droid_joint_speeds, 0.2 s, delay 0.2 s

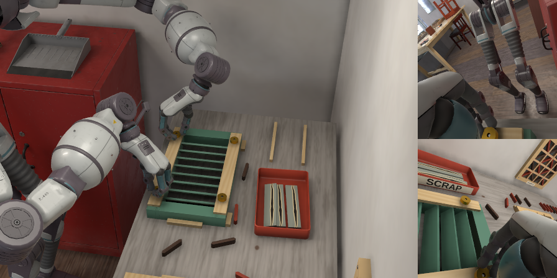R joints 73 37 -79 126 22 -110 107, 561 -78 69, 0 0 -100, 85 -52 0, 6, tips 13 45 150, 34 74 155, 8 68 153. L joints 83 50 -80 102 108 -86 -97, 542 183 65, 1 -1 -100, 82 57 0, 15, tips 22 -38 153, 34 -75 154, 8 -72 154. Torso joints 496. Base. Camera 986 -1156 1167, -19 76 -63, 97 24 -1

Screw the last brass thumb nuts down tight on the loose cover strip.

[0.00, 0.01, 0.00, 0.00, 0.00, 0.01, 0.00, 1.00, -0.002, -0.018, 0.005, 0.002, 0.011, 0.002, 0.001, 0.006, 0.001, 0.00, -0.01, 0.00, 0.00, 0.00, 0.00, 0.01, 1.00, -0.005, 0.039, 0.015, 0.004, -0.017, 0.005, 0.001, -0.012, 0.004, -0.001, 0.000, 0.000, 0.00]
